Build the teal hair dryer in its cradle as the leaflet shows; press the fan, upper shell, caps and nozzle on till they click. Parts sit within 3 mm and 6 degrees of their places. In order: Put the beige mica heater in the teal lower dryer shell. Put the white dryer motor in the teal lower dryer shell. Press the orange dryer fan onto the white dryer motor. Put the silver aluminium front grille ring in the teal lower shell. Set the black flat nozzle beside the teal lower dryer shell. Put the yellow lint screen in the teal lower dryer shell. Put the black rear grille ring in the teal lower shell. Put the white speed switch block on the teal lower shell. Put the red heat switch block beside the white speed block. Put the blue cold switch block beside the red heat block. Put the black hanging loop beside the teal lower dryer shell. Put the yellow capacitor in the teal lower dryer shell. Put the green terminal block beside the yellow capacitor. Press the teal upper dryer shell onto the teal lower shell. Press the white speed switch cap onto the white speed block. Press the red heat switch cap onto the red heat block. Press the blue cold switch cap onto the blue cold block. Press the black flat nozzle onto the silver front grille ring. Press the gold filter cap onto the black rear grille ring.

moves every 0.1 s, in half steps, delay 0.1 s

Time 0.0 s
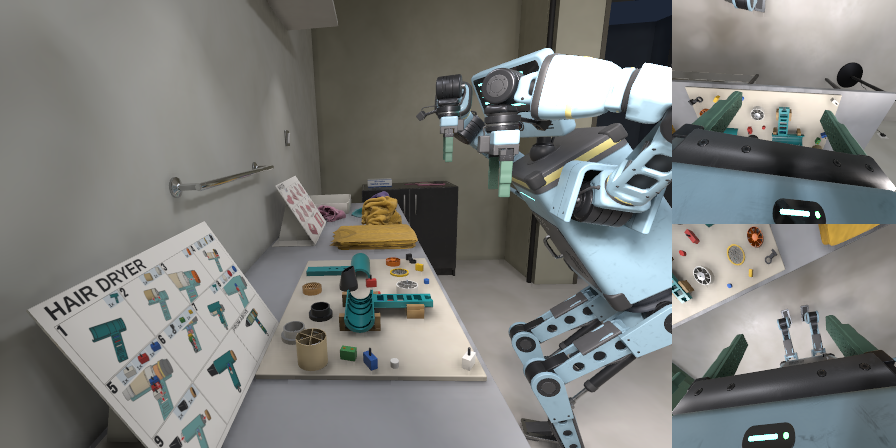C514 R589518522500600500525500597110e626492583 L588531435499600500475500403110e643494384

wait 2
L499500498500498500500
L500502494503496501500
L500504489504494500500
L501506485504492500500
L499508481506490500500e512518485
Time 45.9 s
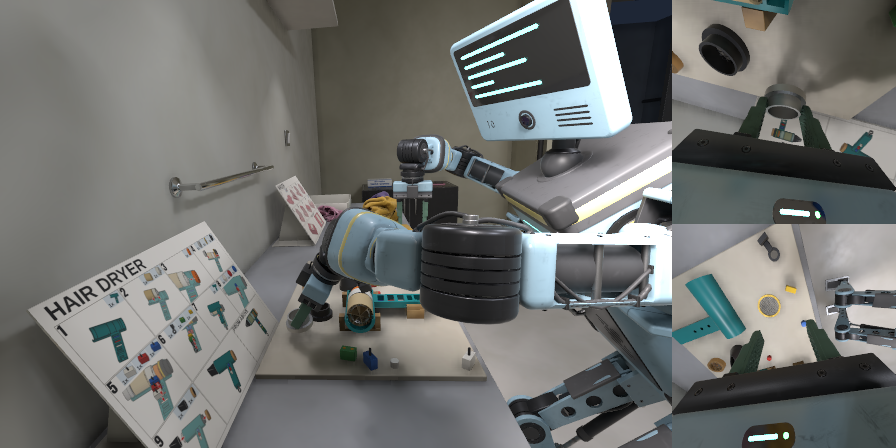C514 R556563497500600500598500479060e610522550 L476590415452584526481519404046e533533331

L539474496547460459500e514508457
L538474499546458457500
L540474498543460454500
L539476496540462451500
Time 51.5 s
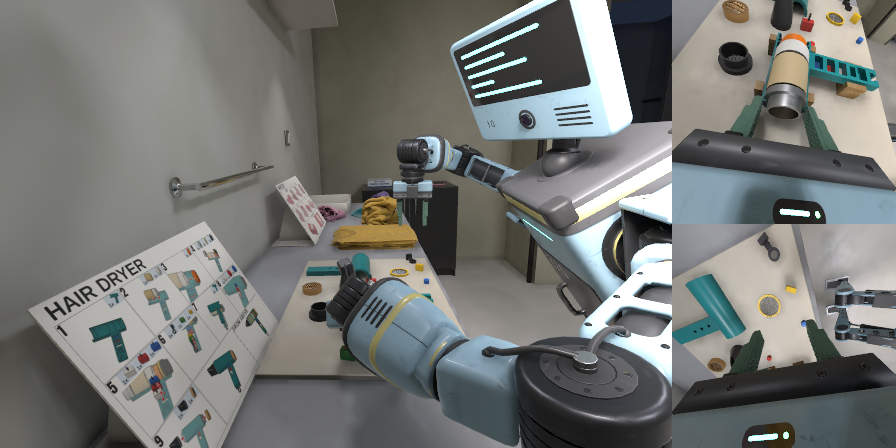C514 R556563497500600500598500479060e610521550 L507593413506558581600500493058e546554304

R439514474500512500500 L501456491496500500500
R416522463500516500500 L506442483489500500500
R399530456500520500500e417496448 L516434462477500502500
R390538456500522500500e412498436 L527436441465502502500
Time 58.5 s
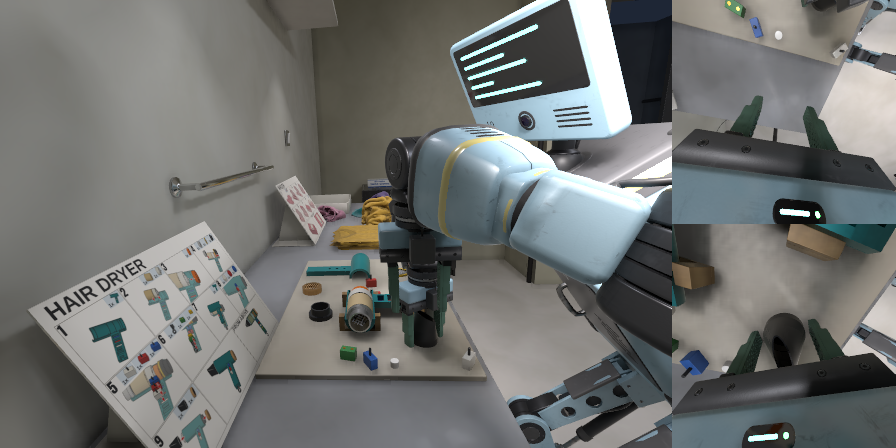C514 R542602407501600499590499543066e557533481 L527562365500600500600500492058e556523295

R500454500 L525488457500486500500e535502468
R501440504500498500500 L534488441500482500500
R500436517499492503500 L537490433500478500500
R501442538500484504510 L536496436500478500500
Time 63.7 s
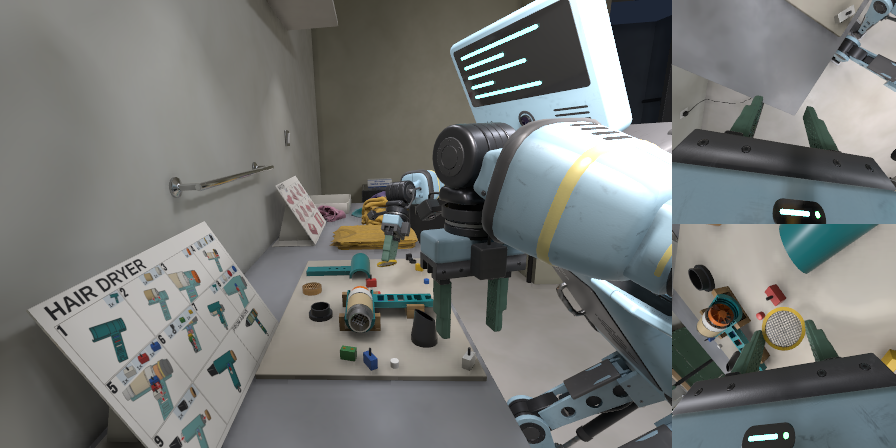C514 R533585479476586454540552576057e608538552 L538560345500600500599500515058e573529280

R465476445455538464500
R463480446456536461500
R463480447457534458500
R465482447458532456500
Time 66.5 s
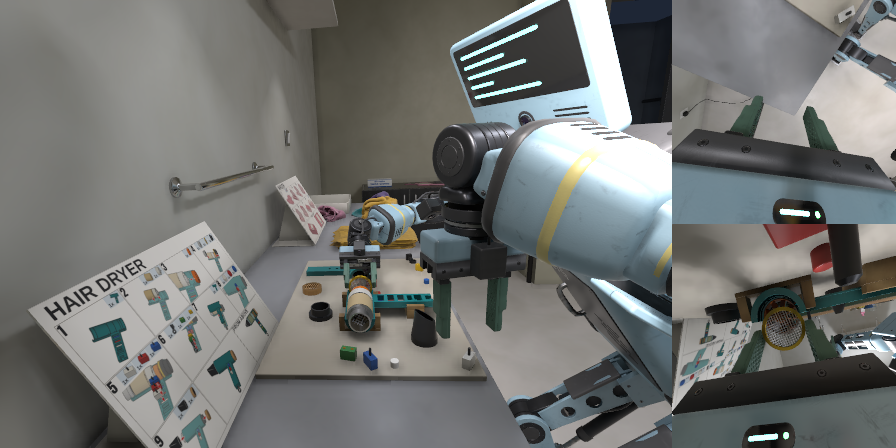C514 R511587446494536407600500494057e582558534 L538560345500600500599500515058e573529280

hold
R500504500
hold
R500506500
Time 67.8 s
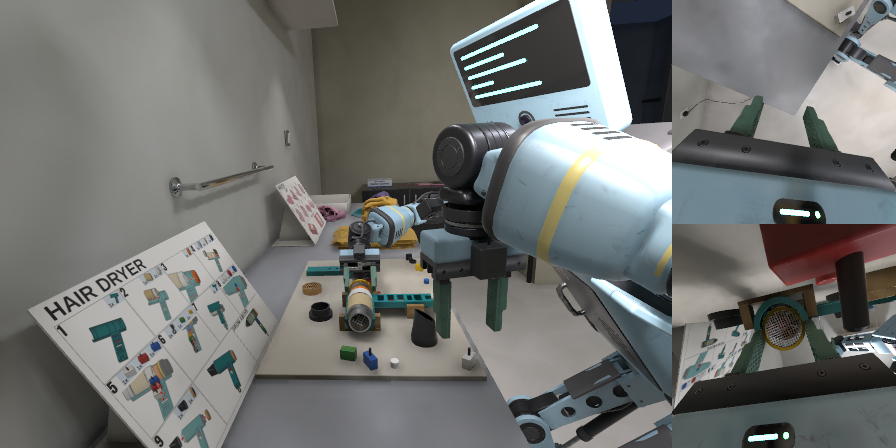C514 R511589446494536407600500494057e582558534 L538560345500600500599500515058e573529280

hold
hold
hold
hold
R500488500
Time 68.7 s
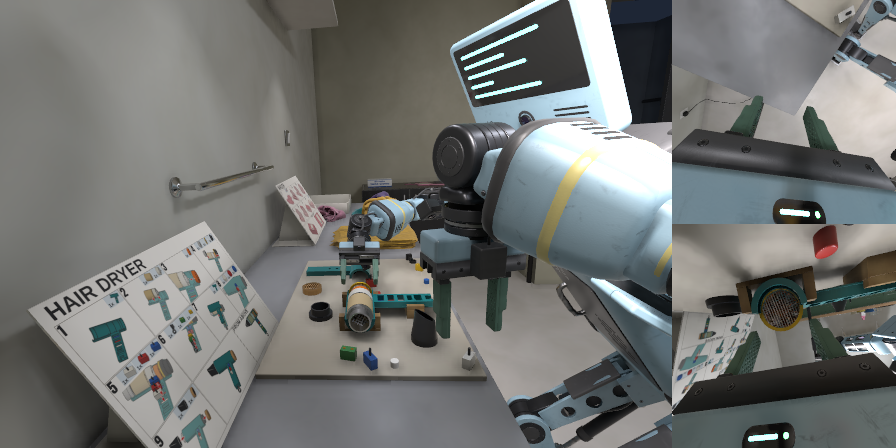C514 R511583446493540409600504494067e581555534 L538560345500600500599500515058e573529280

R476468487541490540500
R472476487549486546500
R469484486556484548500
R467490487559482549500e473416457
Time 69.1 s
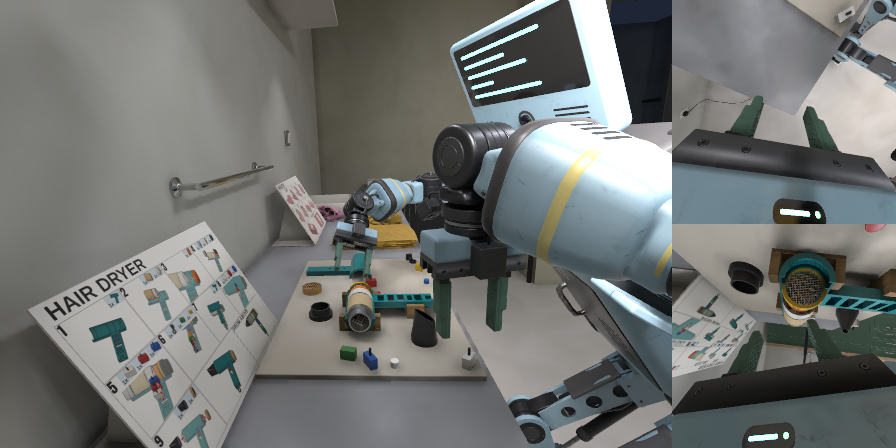C514 R505577444484563424594534508063e577541531 L538560345500600500599500515058e573529280

R468494488560478546500e474416446
R469500490562474541500
R469508490563474538500
R468512488564472536500
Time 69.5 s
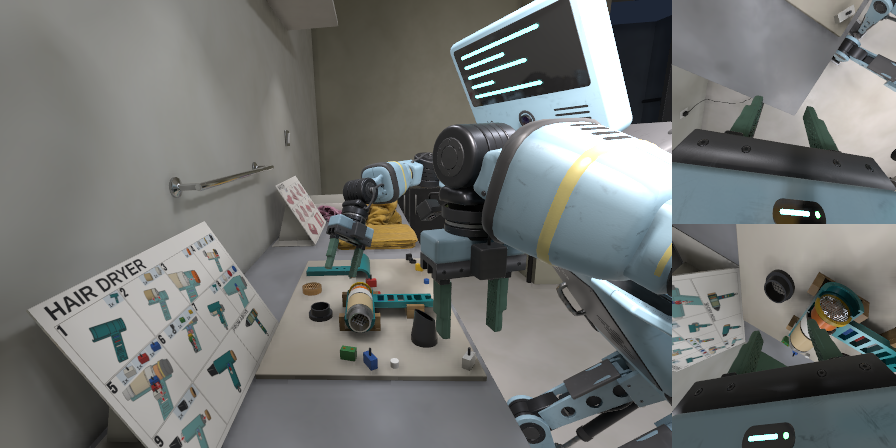C514 R497577441468585459571550549063e570521516 L538560345500600500599500515058e573529280

R469520490567472531500
R469532490567470526500
R469540490568470524500
R471544491565474519500e479488403
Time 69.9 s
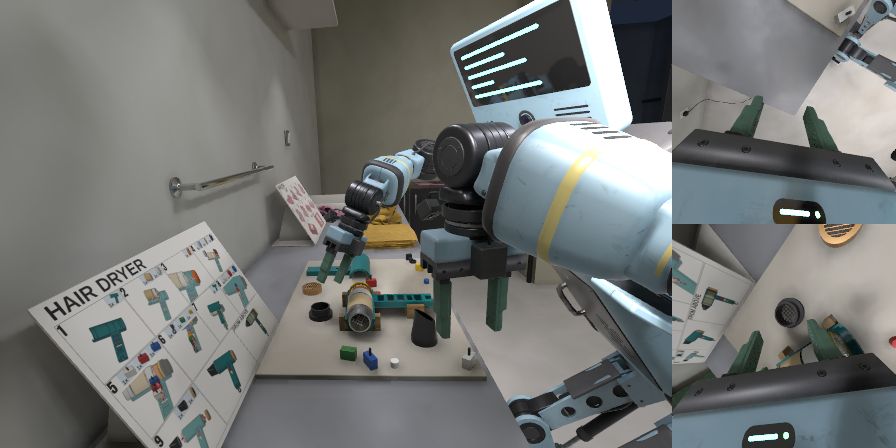C514 R491582439457590491550533580063e566515503 L538560345500600500599500515058e573529280

R476540492557478515500e481498407
R483530494544484509500e487506430
R490520495527490505500e492508454 L500500500
R495510498513494501500
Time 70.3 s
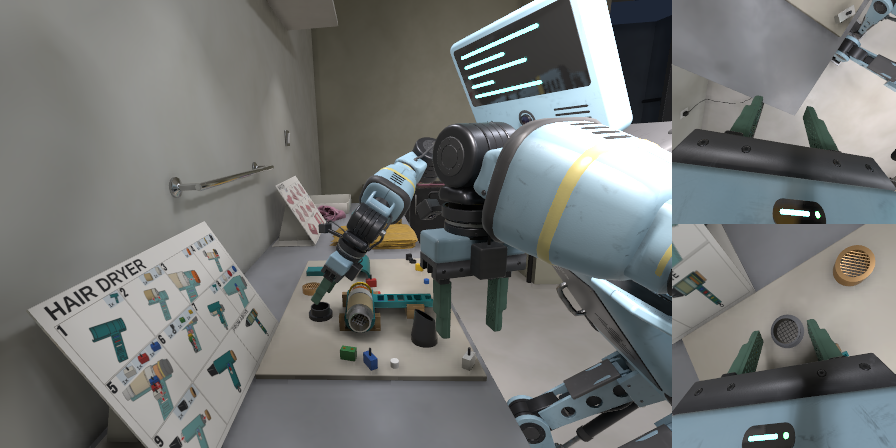C514 R486590437448583517535503594063e562514484 L538560345500600500599500515058e573529280

hold
hold
hold
R500502500
hold
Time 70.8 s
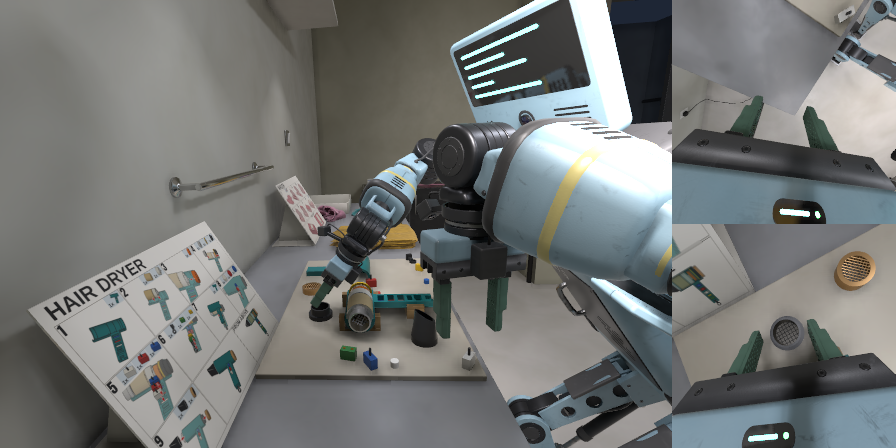C514 R486590437447583519533500594063e561515481 L538560345500600500599500515058e573529280

hold
hold
R500506500
R500516500
R500526500
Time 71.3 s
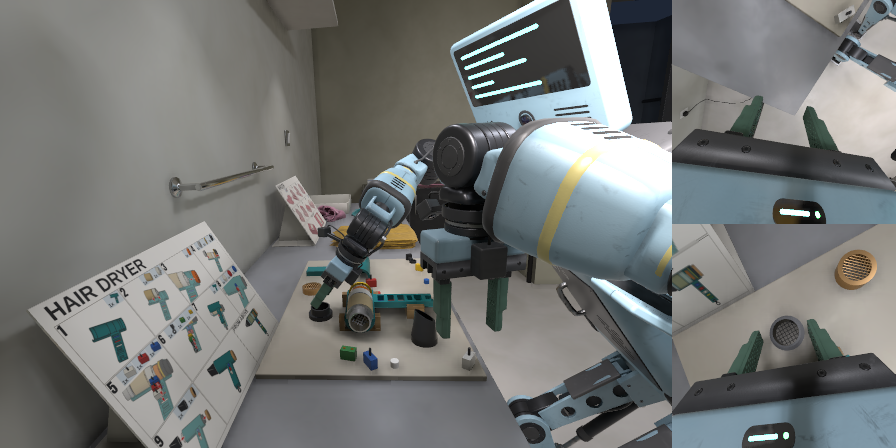C514 R486592437447583519534500594063e561515481 L538560345500600500599500515058e573529280

R500530500
R502526499
R502518499
R500510500
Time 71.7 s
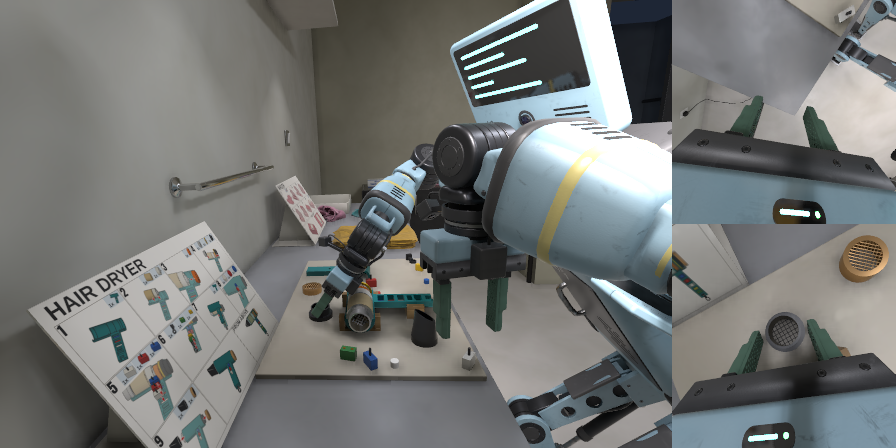C514 R486597437447583519534500594063e560519480 L538560345500600500599500515058e573529280

hold
hold
R499498498500502500478
hold
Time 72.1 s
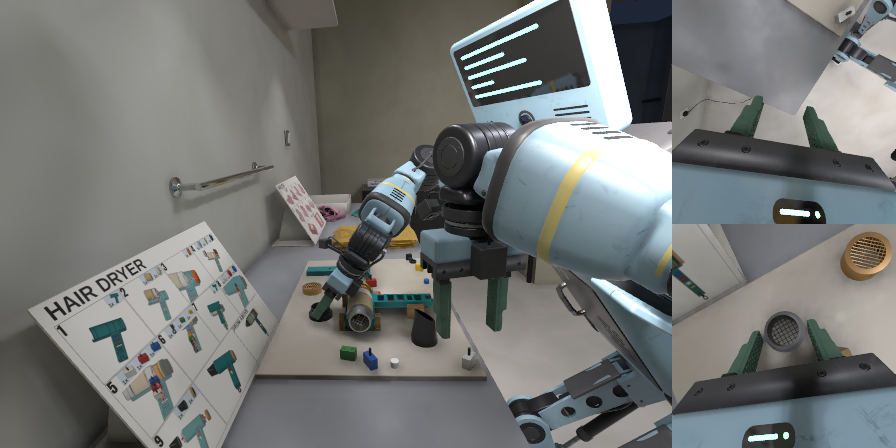C514 R486598438447583519534500594063e560519480 L538560345500600500599500515058e573529280

R502500499
hold
hold
hold
R501490502497500499500
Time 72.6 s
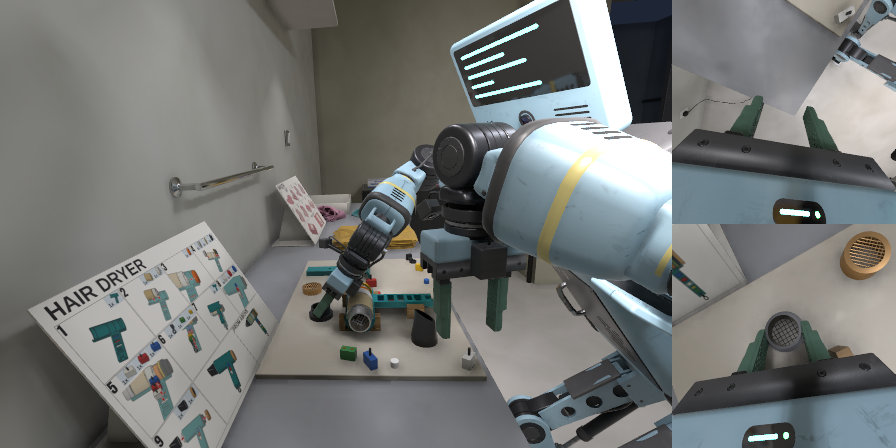C514 R486598437447583519534500594046e560519480 L538560345500600500599500515058e573529280

R503478501493502498500
R507462506482508498500
R514454510470514494500
R522448513456520491500
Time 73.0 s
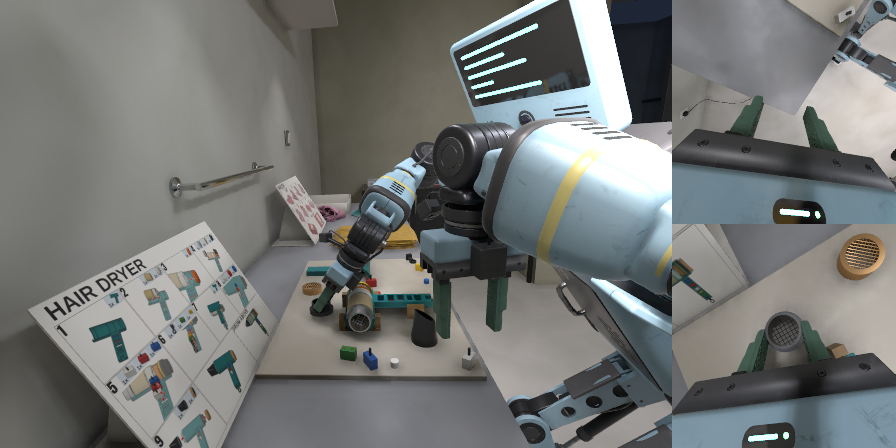C514 R488592438449585514538508592046e562516487 L538560345500600500599500515058e573529280

R526448518446528486500
R529454521442530481500e526496588
R530460519440532477500
R532464518441532473500
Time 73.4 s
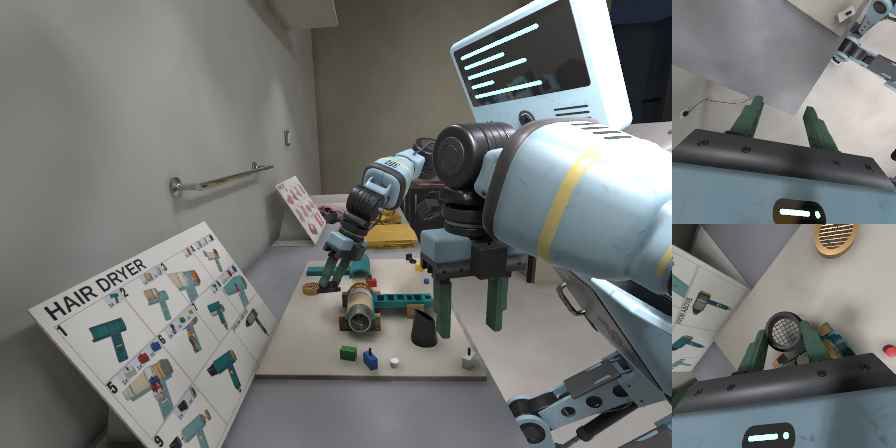C514 R493582441458590491555533576046e566514502 L538560345500600500599500515058e573529280

R533470520444532470500
R531476521445530467500
R530482519446530464500
R531490521447530462500
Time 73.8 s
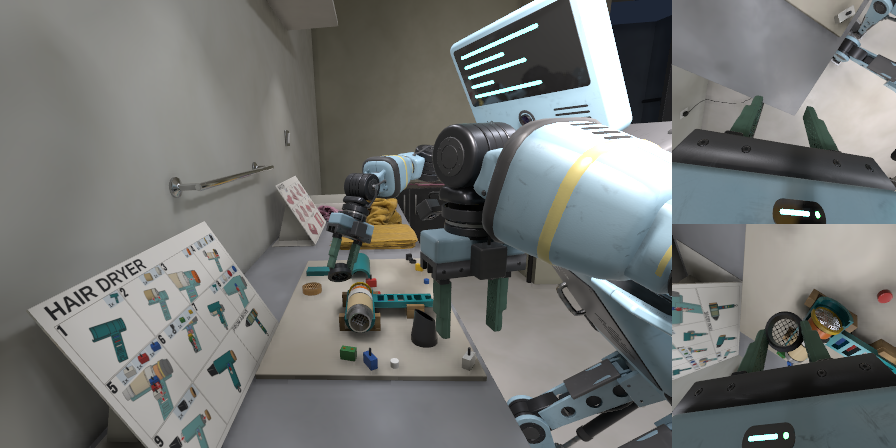C514 R500575445471587461579545542046e572520518 L538560345500600500599500515058e573529280

R533496520449528459500
R533498520452526456500
R530500519454522455500e525550540
R526510518459518458500e519546529
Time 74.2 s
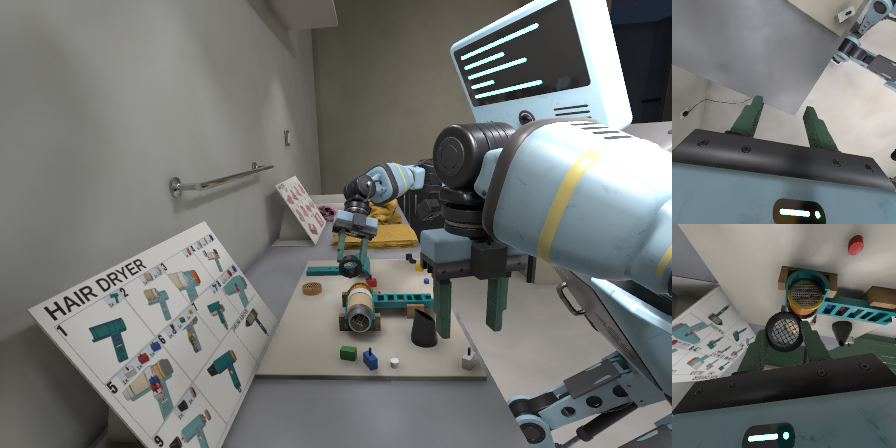C514 R507573450485574434596527508046e578531530 L538560345500600500599500515058e573529280

R521524516468514465500
R514538510478510476500
R510550505488506485500
R504542500
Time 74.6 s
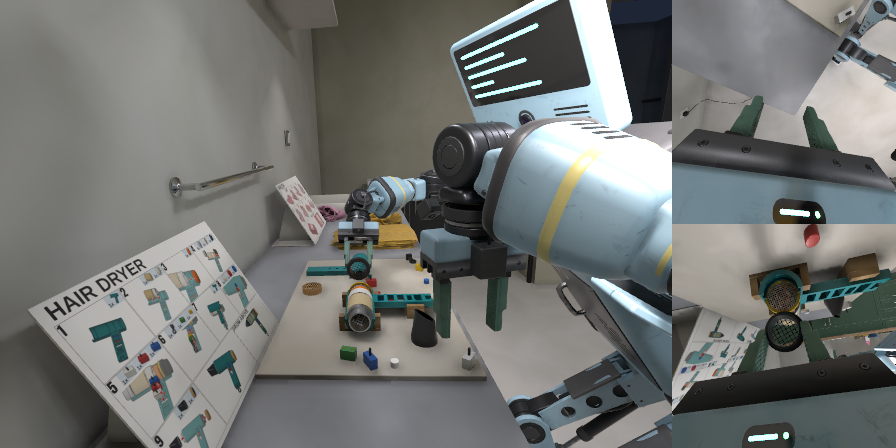C514 R511578453494558419600502493046e582541535 L538560345500600500599500515058e573529280

R500530500
R500516500
hold
R500500500
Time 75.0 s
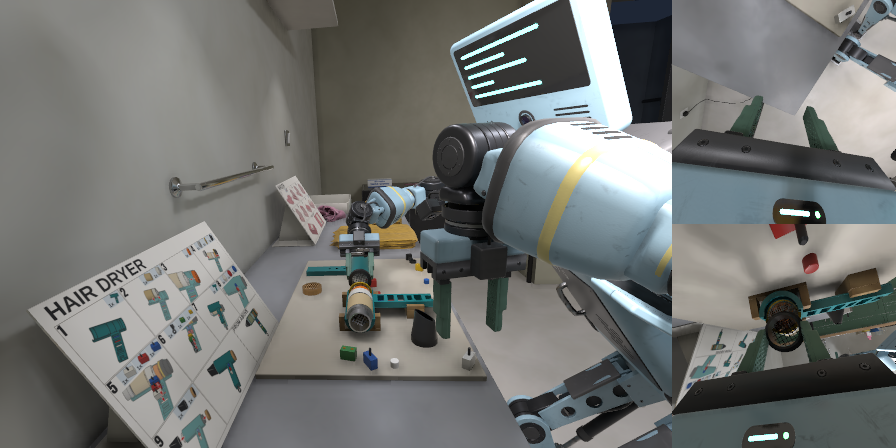C514 R512585453494556418600499493046e582545536 L538560345500600500599500515058e573529280

hold
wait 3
R499504496
R498508494500498500500
R500512496
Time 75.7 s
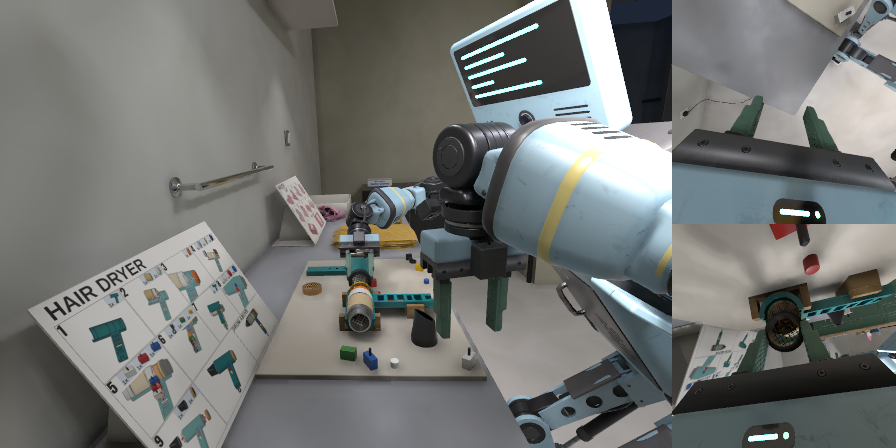C514 R512585453494557418600499493046e582545535 L538560345500600500599500515058e573529280

R501512497
R499508498
hold
hold
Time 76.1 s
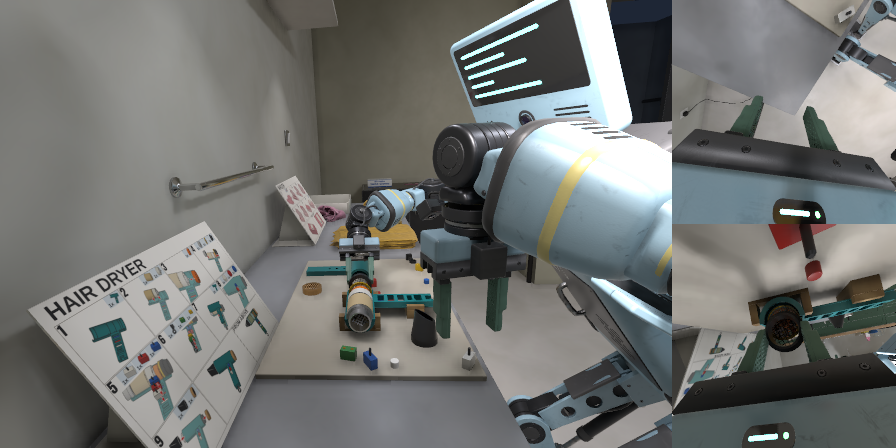C514 R512587452495556418600499493046e581547535 L538560345500600500599500515058e573529280

hold
R501502502
hold
R501506502
R500508500
R500508500
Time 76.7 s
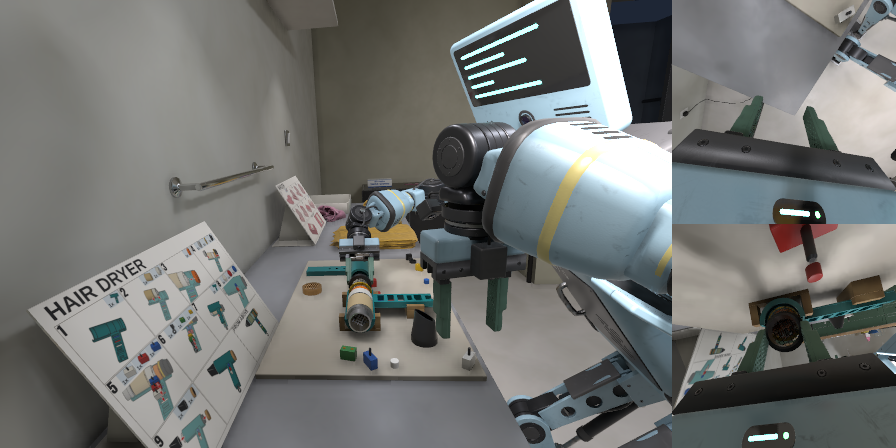C514 R512588452495556418600499493046e581547535 L538560345500600500599500515058e573529280

R500506500
hold
hold
hold
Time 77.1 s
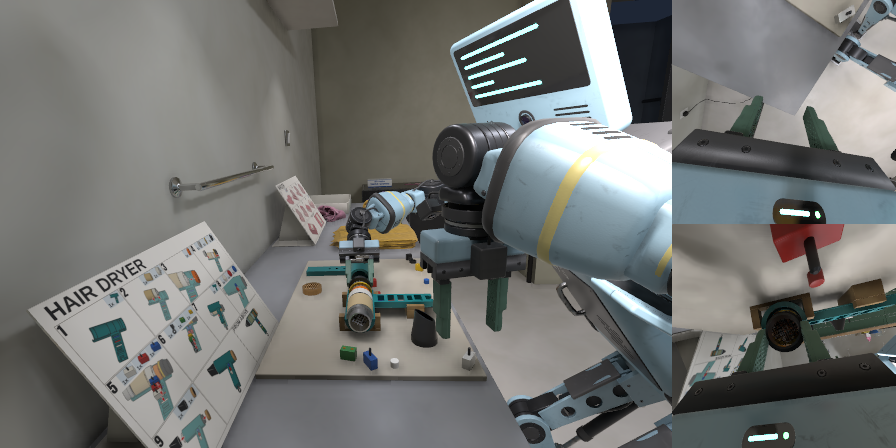C514 R512589452495556418600499493046e581548535 L538560345500600500599500515058e573529280

R502506499
R502512499
R502514499
R504512499
hold
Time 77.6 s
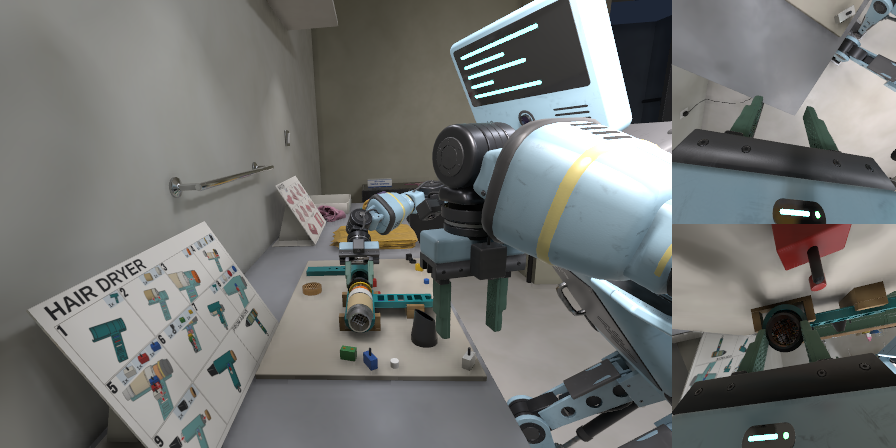C514 R511590452494556417600500493046e581548535 L538560345500600500599500515058e573529280

hold
hold
R504496499
R504486499
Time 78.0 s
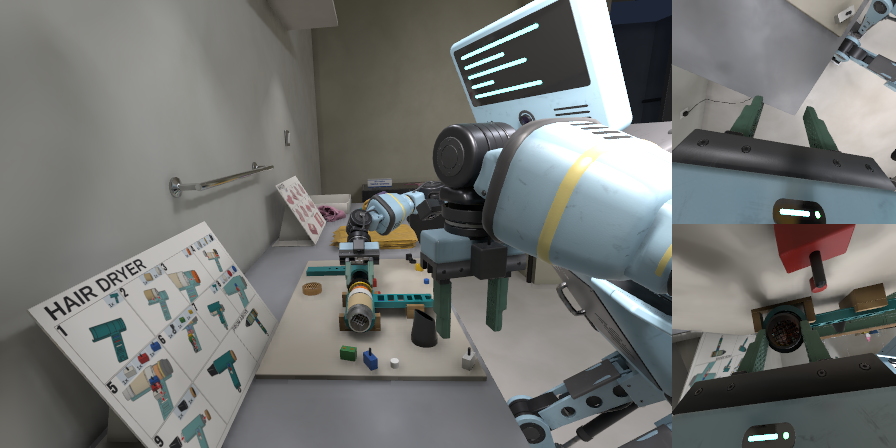C514 R511591452494556417600500493046e581549535 L538560345500600500599500515058e573529280

R504480499
R500482500
hold
hold
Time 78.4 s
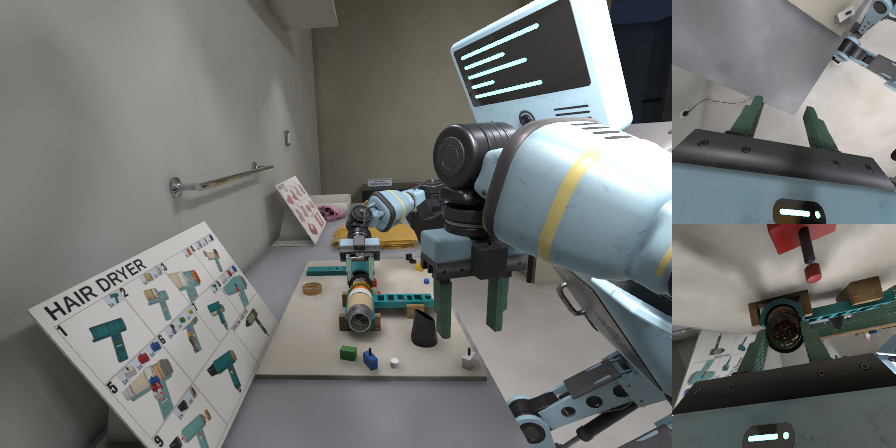C514 R512587452495557418600499493046e581547535 L539560345500600500599500515058e573529280

hold
hold
hold
R500500500500502500500e497490499
R500502500503502501500e503488503
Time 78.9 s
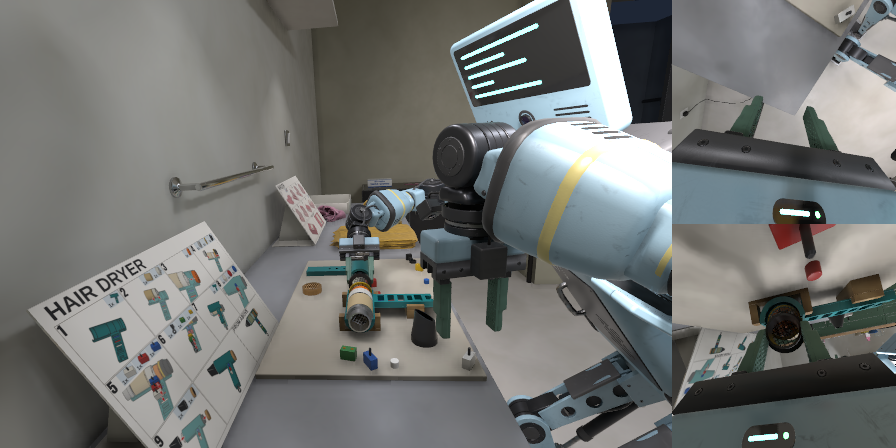C514 R512587452495556418600499493046e581547535 L538560345500600500599500515058e573529280

hold
hold
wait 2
R499502498
hold
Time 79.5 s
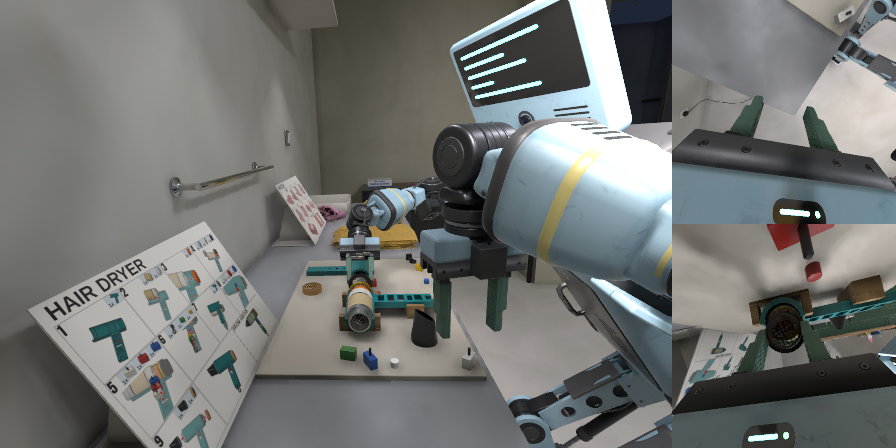C514 R512587452494557418600500492046e581545535 L538560345500600500599500515058e573529280

R502506499
R500508500
R500508500
R500504500
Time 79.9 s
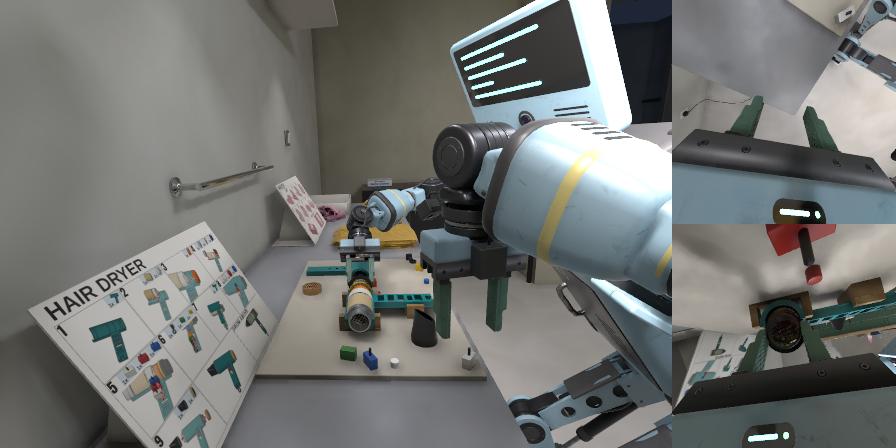C514 R512589452494557418600500492046e581546535 L538560345500600500599500515058e573529280

R500502500
hold
hold
R500508500
R500514500
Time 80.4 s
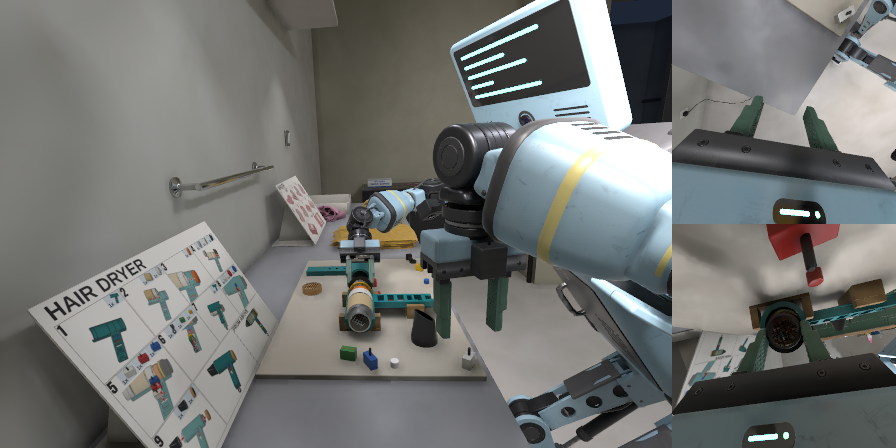C514 R512589452494557418600500493046e581546535 L538560345500600500599500515058e573529280

R500516500
R500516500
R499516498
hold
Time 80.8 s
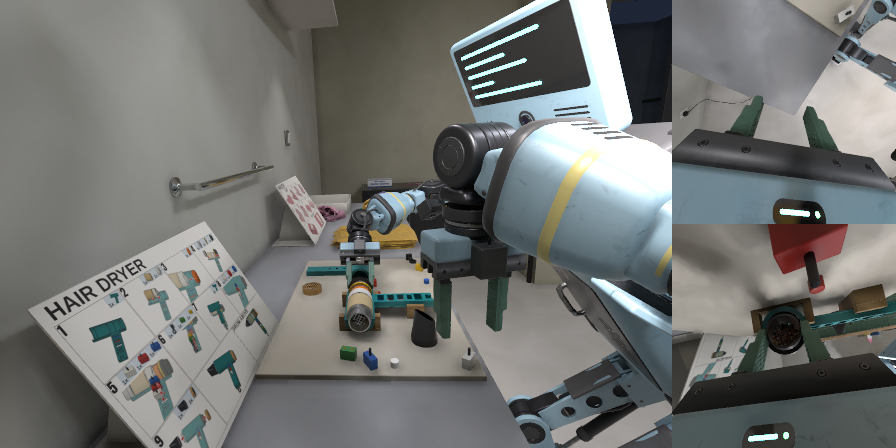C514 R512591452494557418600500493046e581548535 L538560345500600500599500515058e573529280

hold
R501496497
R501484497
R499480498
R499484498
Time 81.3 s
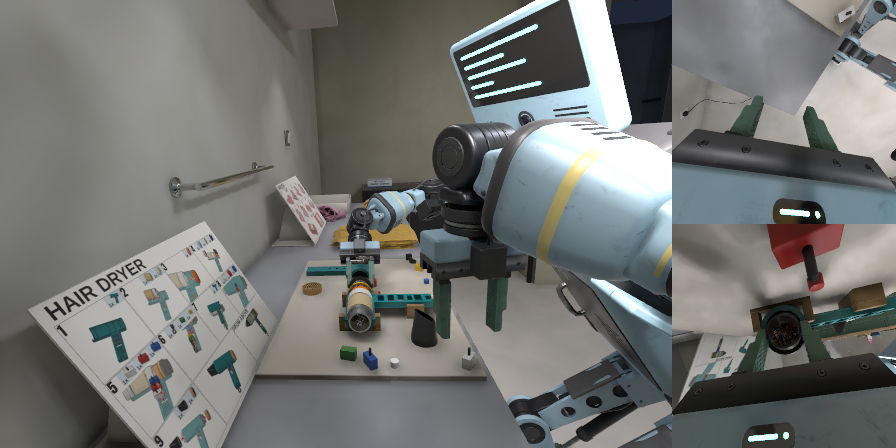C514 R512590452494557418600500493046e581547535 L538560345500600500599500515058e573529280

hold
R500496500
hold
hold
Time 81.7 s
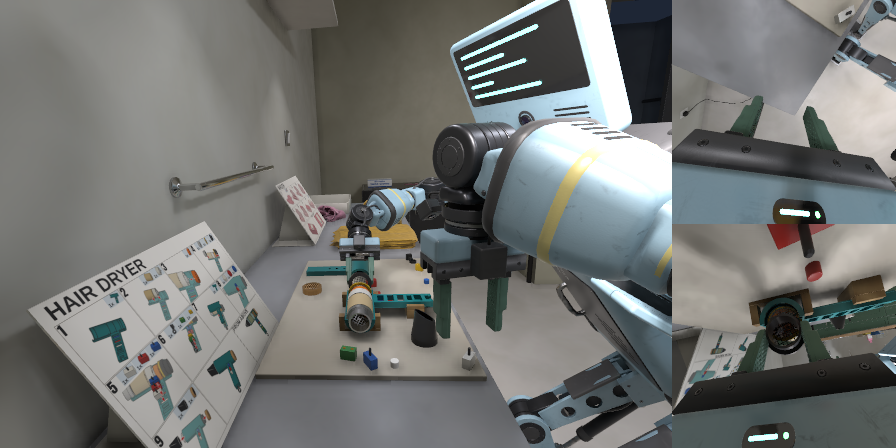C514 R512587452494557418600500493046e581546535 L538560345500600500599500515058e573529280

hold
R499502498522500496500
R497502499541498495500
R497498499531498497500
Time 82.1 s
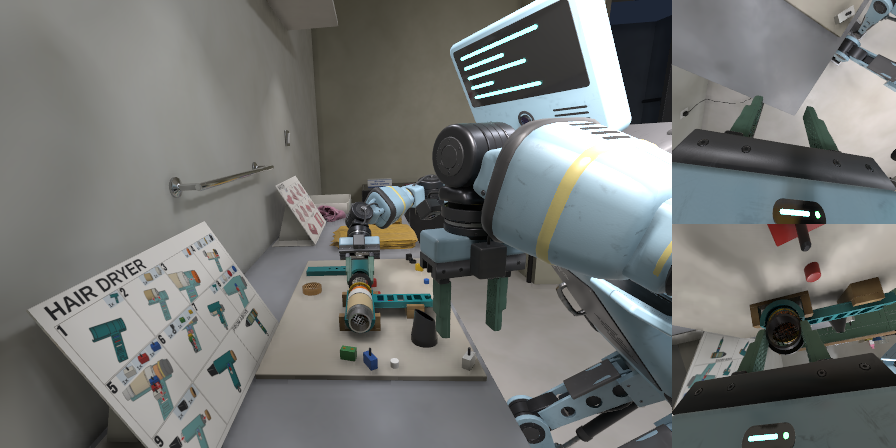C514 R512588452495566425600499493046e580543534 L538560345500600500599500515058e573529280

hold
R501502502502500499500
hold
hold
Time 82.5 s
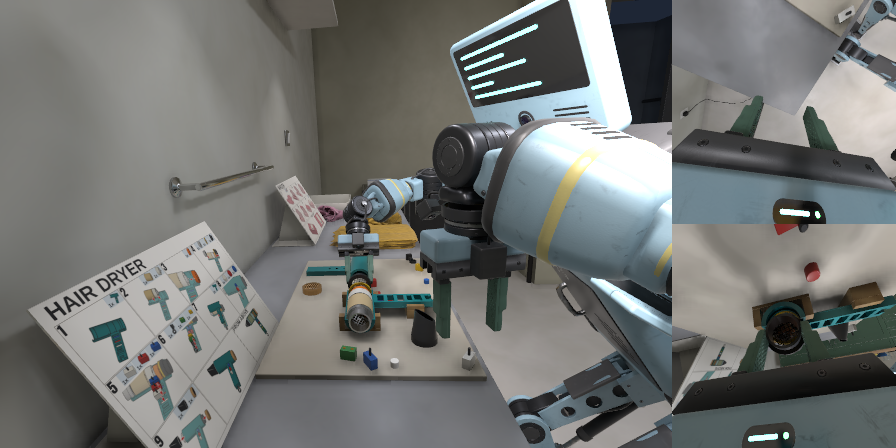C514 R511588452496573431600499493046e578537531 L538560345500600500599500515058e573529280

R500502500
R500504500
R500506500
R500506500
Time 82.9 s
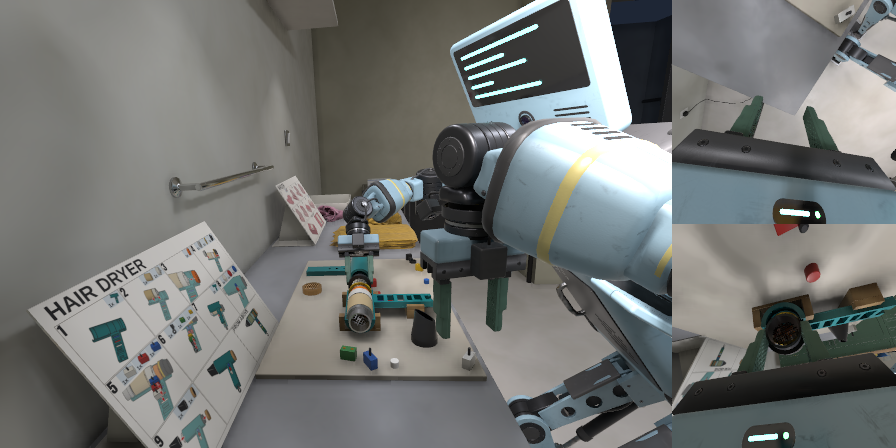C514 R511588452496573431600498493046e578537531 L538560345500600500599500515058e573529280

R500506500
R500506500
hold
hold
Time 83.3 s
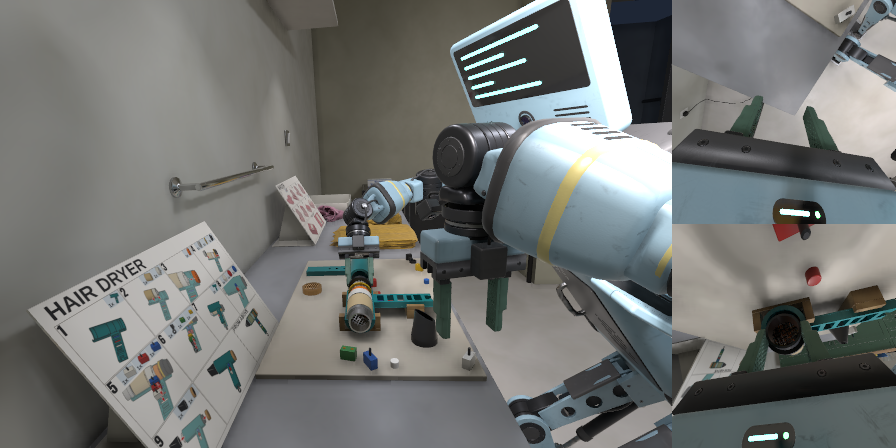C514 R512590452496573431600498493046e578538531 L538560345500600500599500515058e573529280

hold
R500506500
R500510500
R500512500
R498510501
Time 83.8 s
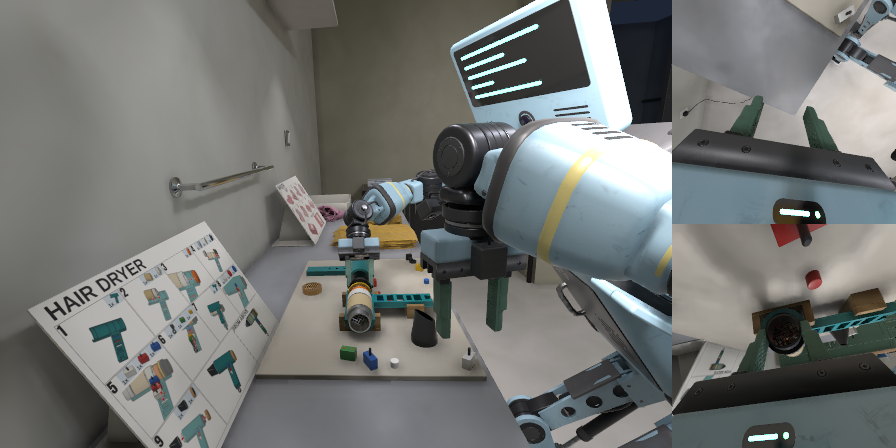C514 R512591452497572431600499493046e577539531 L539560345500600500599500515058e573529280

Re499494498
hold
R500510500
hold
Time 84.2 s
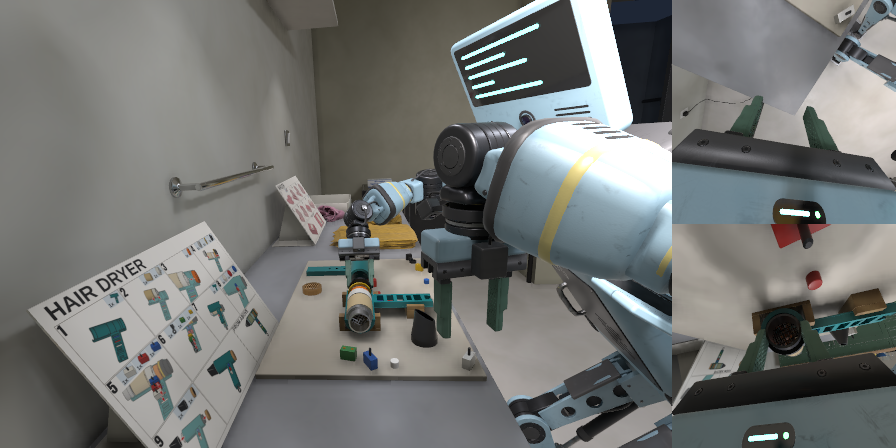C514 R512591452496572431600499494046e577538531 L539560345500600500599500515058e573529280

R498508501
R498498501
R498486501
R498480501
R500484500
